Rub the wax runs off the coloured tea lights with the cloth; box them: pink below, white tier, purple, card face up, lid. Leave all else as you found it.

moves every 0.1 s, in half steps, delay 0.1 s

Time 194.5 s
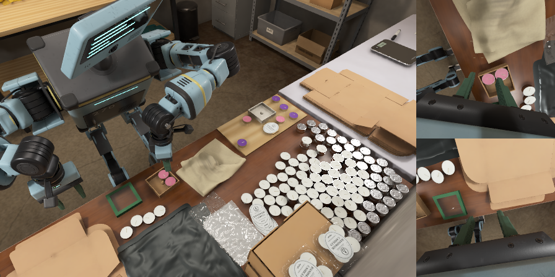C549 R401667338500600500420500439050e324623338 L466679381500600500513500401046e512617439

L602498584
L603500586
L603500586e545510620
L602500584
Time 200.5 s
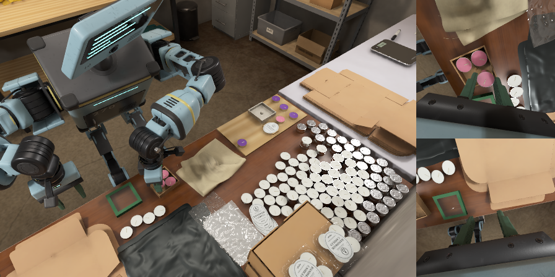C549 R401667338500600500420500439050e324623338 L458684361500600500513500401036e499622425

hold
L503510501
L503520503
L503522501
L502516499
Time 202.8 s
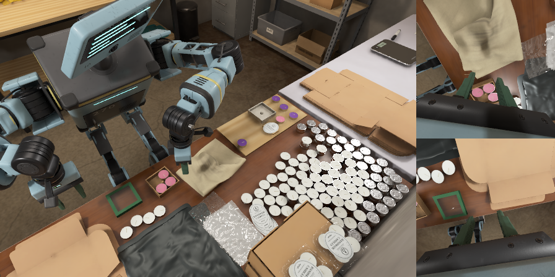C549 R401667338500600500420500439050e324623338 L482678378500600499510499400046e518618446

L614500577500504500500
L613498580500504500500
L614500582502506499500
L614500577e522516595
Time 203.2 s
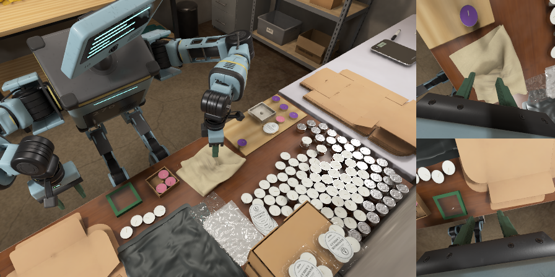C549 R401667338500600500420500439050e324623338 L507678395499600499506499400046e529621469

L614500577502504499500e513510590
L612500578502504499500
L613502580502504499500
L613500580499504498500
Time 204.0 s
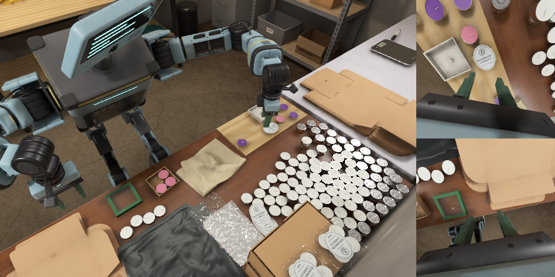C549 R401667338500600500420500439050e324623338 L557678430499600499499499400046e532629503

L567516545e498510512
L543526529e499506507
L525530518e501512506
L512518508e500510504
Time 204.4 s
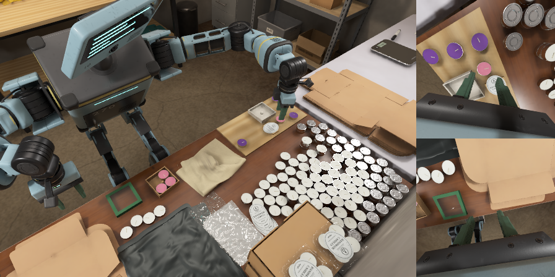C549 R401667338500600500420500439050e324623338 L572682441499600500497500400046e532631506

Le500502500
hold
L499500498
hold
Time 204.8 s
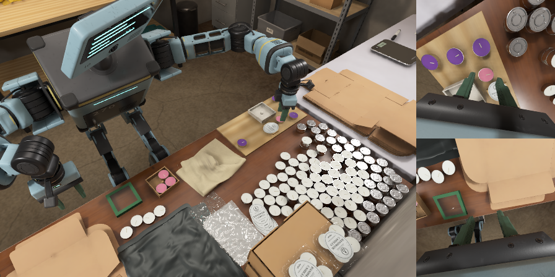C549 R401667338500600500420500439050e324623338 L574684442500600500498500400046e532632506

hold
L500514500
L500526500
L500526500
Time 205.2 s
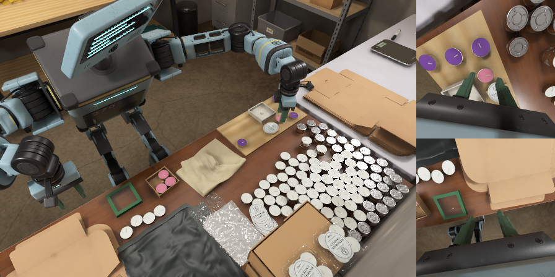C549 R401667338500600500420500439050e324623338 L574686442500600500498500400046e532632506

L500520500
L500510500
hold
L499500498500500500495
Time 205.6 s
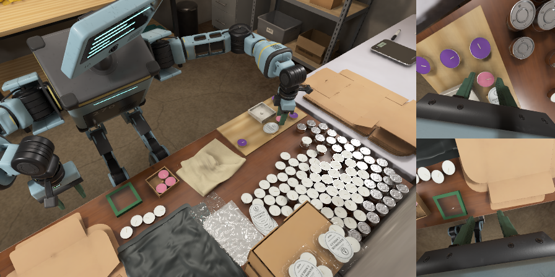C549 R401667338500600500420500439050e324623338 L574690442500600500498500400046e532634506

hold
L500500500
L500500500500500500495
hold
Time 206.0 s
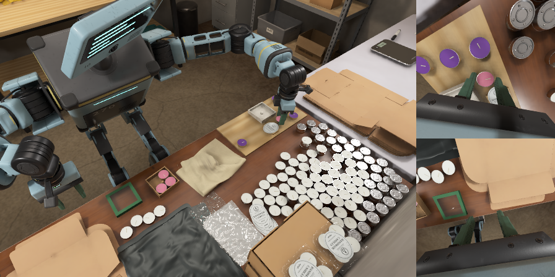C549 R401667338500600500420500439050e324623338 L574690442500600500498500400037e532634506

L500500500500500500495
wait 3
L500500500500500500505
hold
hold
L500480500
L497458499
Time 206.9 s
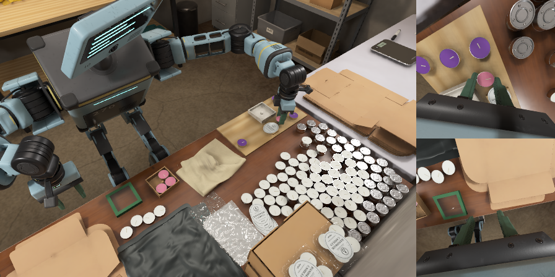C549 R401667338500600500420500439050e324623338 L574690442500600500498500400036e532634506

L483444490
L462442477
L431458456e498476490
L403482442
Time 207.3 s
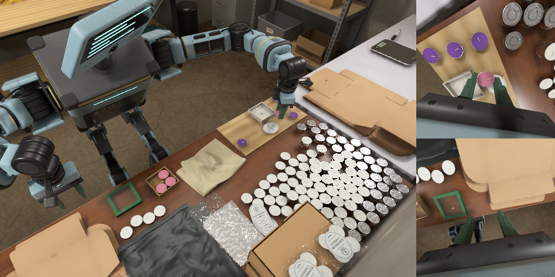C549 R401667338500600500420500439050e324623338 L569679439500600500498500400036e532631506

L391494434
L388500433
L386502432498500501500e502484455
L386502432e500478445
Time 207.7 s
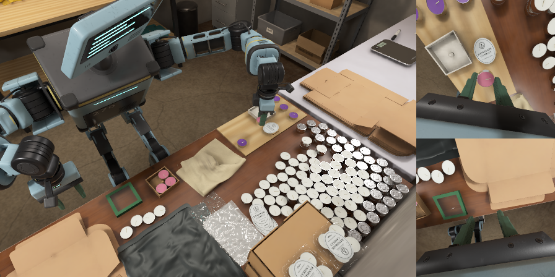C549 R401667338500600500420500439050e324623338 L547676426500600501498501400036e532628500

L387500431e499480437
L387500431e496482425
L388500433e491480419
L386500434e485478415
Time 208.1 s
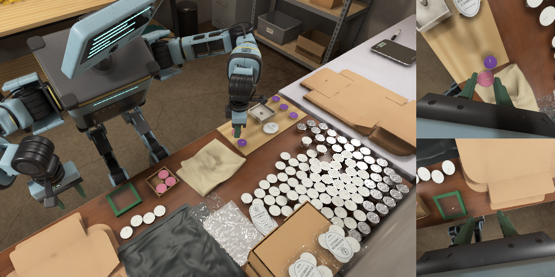C549 R401666338500600500420500439050e324623338 L522676411501600500498500400036e532623486

L386500432e478478409
L387500431
L388500433499502503500
L388500433e455488402
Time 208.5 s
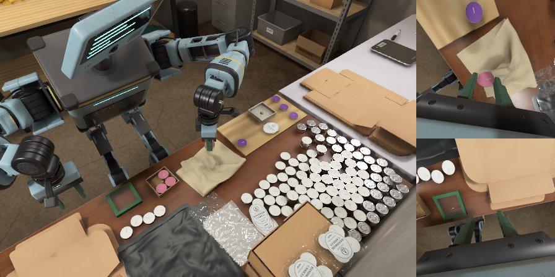C549 R401667338500600500420500439050e324623338 L497676396501600500498500400036e527619466

L388500433e445484402
L388500433e436488403
L392502438e433494411
L402506444
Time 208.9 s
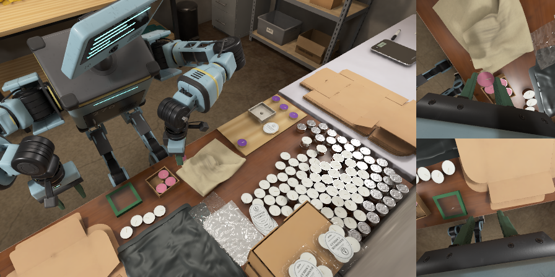C549 R401667338500600500420500439050e324623338 L472676381500600500497500400036e515616444

L421514454
L444522466
L464530478
L479532487
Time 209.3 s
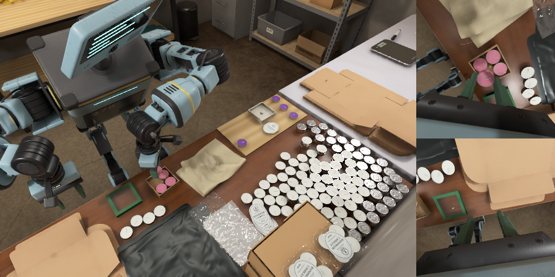C549 R401667338500600500420500439050e324623338 L454679370500600500497500400036e503618429

L491520495
L499506498
hold
L500500500
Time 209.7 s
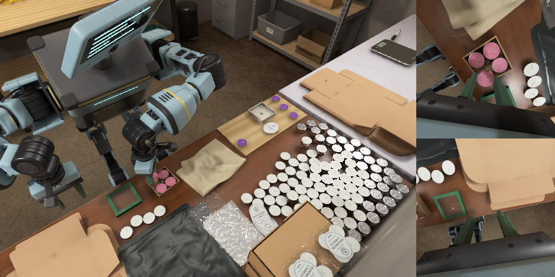C549 R401667338500600500420500439050e324623338 L451684369500600500497500400036e501620427

L500502500
L500510500
L502516499
L500520500
L500518500
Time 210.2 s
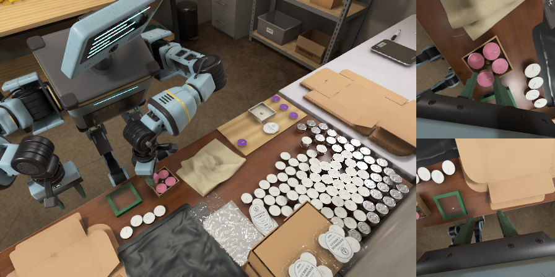C549 R401667338500600500420500439050e324623338 L451686368500600500497500400036e501621427

L501510502
L501502502500500500510
L500500500500500500507
hold
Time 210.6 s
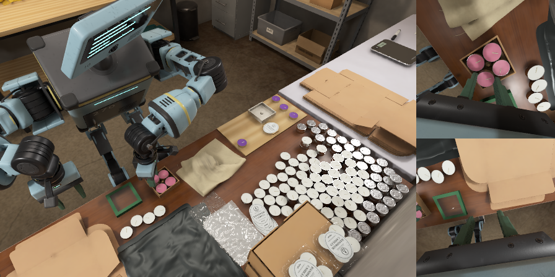C549 R401667338500600500420500439050e324623338 L451688369500600500497500400039e501623426

hold
hold
hold
L500480500e497484503
L503460503500500500540e499474507
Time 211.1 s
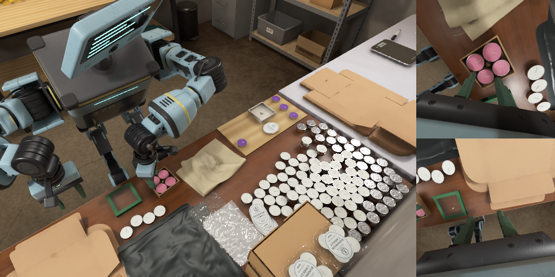C549 R401667338500600500420500439050e324623338 L451688369500600500497500400043e501623426

L520450515500504500540e513472520
L543454534500510500540e535474540
L572472556500518500533e559488562
L593488573500524500500e575498583
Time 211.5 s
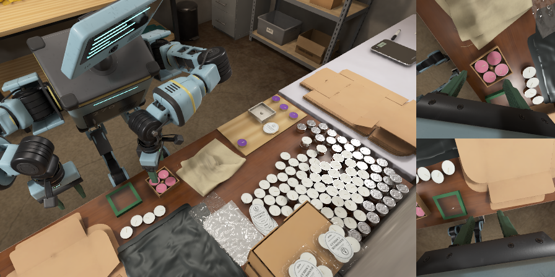C549 R401666337500600500420500439050e324623338 L458678374500600499491499400088e505617431

L602500580500526500500e576506596
L603500582500526500500
L604500584502526499500
L603500582502526499500
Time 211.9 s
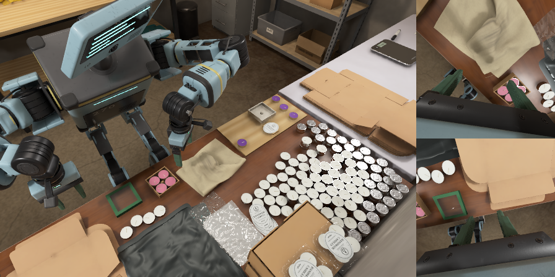C549 R401667338500600500420500439050e324623338 L480677392500600499472499404099e521618453

L603502582502526499500e540516613
L604502584502526499500e530516614
L604498584502526499500e522522617
L604500584502526499500e513526610
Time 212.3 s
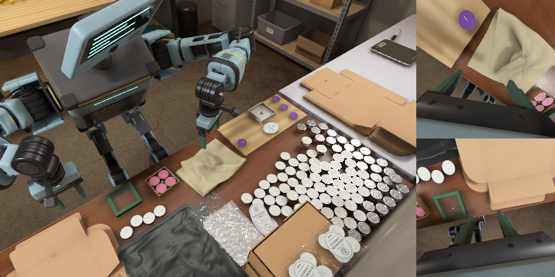C549 R401667338500600500420500439050e324623338 L503677410500600500453499412099e531622478

L603500582502526499500e505528607
L603500582500524500500e496528597
L604500584500524500500e490528594
L603500582502526499500e487524580
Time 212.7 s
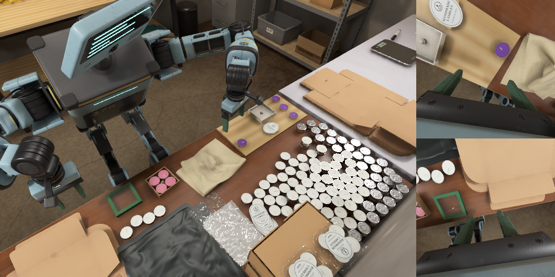C549 R401667338500600500420500439050e324623338 L525677428499600499437499422099e532628502

L602500580502526499500e486524567
L596502576502524499500e484520555
L581506565501520497500
L563512549499514498500
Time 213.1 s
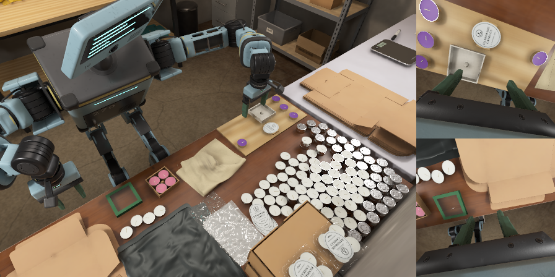C549 R401667338500600500420500439050e324623338 L547678446499600500423499436099e529634518

L543520534
L528524519502502499500
L512516508
hold
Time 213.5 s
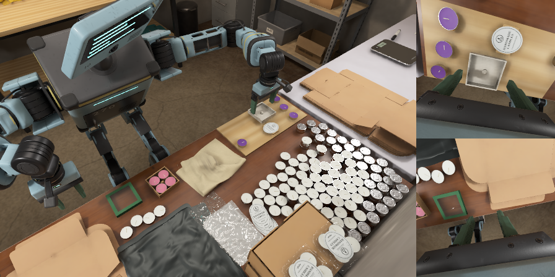C549 R401667338500600500420500439050e324623338 L555682452499600500420499440099e527636523

L500500500
hold
L500504500
L500516500
L502528499
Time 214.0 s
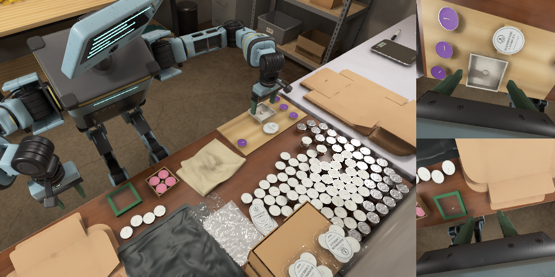C549 R401667338500600500420500439050e324623338 L555683452500600500420500440099e527637523

L502530499
L500524500
L498514501
hold
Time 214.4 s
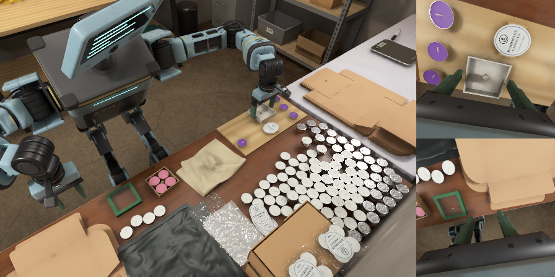C549 R401667338500600500420500439050e324623338 L555689452499600500420500440099e527638523

hold
L500498500500500500497
hold
L500500500500500500497
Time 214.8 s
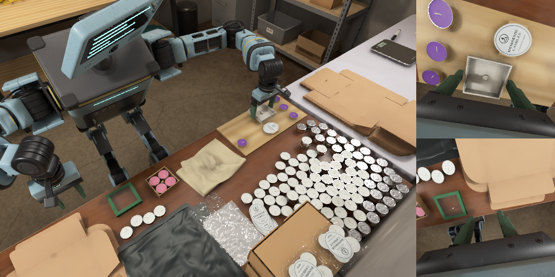C549 R401667338500600500420500439050e324623338 L555689452500600500420500440096e527638523

hold
L500500500500500500497
hold
L500500500500500500497
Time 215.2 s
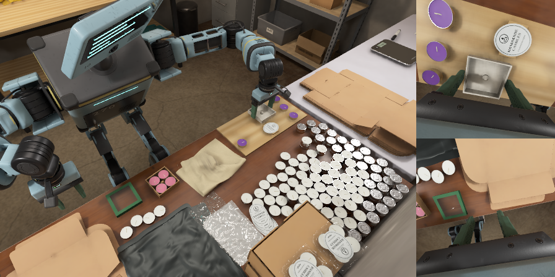C549 R401667338500600500420500439050e324623338 L555689452500600500420500440090e527638523

hold
L500500500500500500497
hold
L500500500500500500497
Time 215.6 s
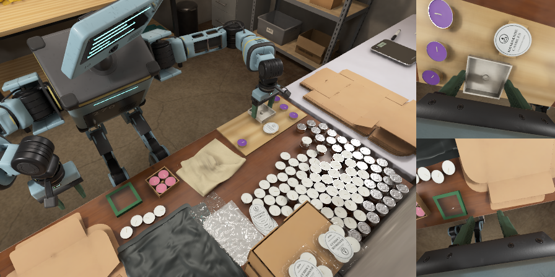C549 R401667338500600500420500439050e324623338 L555689452500600500420500440084e527638523

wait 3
L500480500
L499460498
L487444486
L469442470
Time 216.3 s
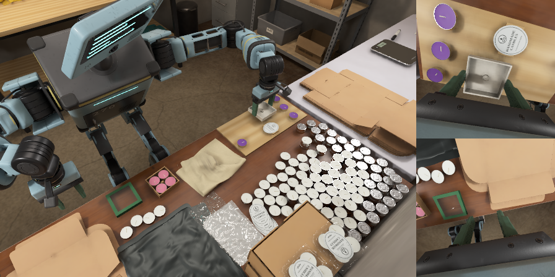C549 R401667338500600500420500439050e324623338 L555685452500600500420500440083e527637523

L443458444500498500500e509474466
L418480422e516474447
L409494411500498500500e517474434
L406502410500496500500e516474421
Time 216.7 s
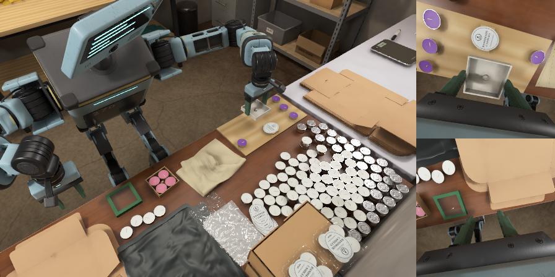C549 R401666338500600500420500439050e324623338 L543675441500600500421500439083e530632515

L405500411e512472416
L405500411498498501500
L405500411498498501500
L404500409498498501500
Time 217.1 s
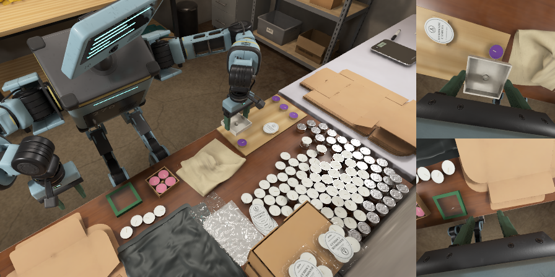C549 R401667338500600500420500439050e324623338 L523675421500600500422500437083e532627497

L405500411501496502500e487478390
L406500410e477476386
L406502410498498501500e469482389
L405502411498498501500e460482393
